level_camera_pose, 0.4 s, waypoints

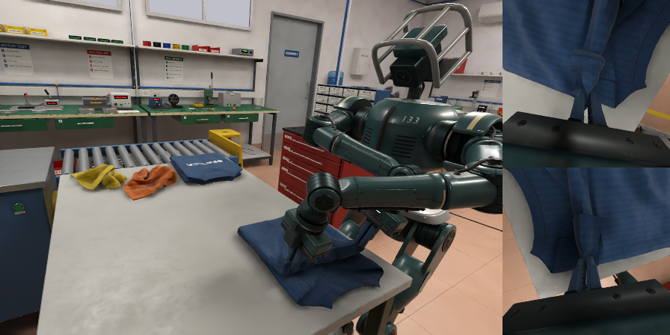R 323 411 638, -28 95 14, -49 -27 83, 5. L 123 411 534, -13 96 23, 48 27 -83, 8. Base. Camera 1274, 2 33 94, 100 -6 0
R581603409472595514451473583005 L531603384487596523548527417008 B500500500

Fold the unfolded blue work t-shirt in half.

R581605409471594515451472583000 L531605383486596524548528417007
